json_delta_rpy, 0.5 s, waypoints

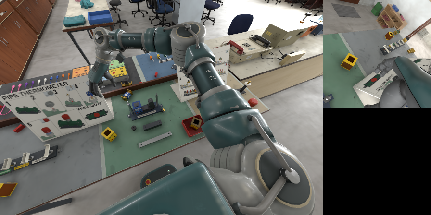R 566 68 247, 0 1 -100, -42 91 0, 71, tips 15 4 124, 24 89 125, 6 90 125, -10 40 66, -21 39 60. Base. Head -24 57. Camera 118 -34 657, 49 -22 -84, -41 -91 0

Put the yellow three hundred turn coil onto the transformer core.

{"arm": {"position": {"x": 1.1, "y": 3.6, "z": -0.9}, "rotation": {"roll": 0.0, "pitch": 0.1, "yaw": 0.7}, "thumb": {"thumb_x": 0.1, "thumb_y": 0.1, "thumb_z": 0.0}, "index": {"index_x": 0.0, "index_y": 0.2, "index_z": 0.0}, "middle": {"middle_x": -0.1, "middle_y": 0.5, "middle_z": 0.0}, "ring": {"ring_x": 0.0, "ring_y": 0.2, "ring_z": 0.0}, "little": {"little_x": 0.0, "little_y": 0.2, "little_z": -0.3}}, "base": {"forward": 14.4, "left": 66.0, "turn_left": 10.3}}
